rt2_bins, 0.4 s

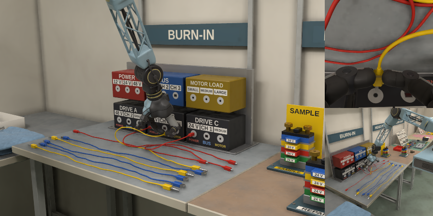R 885 -29 897, 37 14 -92, -19 98 7, 7, tips 0 -17 157, 30 127 155, 0 14 159, -30 126 156. Camera -127 -1266 1330, 62 76 -20, 77 -63 -3

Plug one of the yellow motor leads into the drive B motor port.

0 142 130 128 128 128 128 255 128 128 128 128 128 128 128 128 128 128 128 128
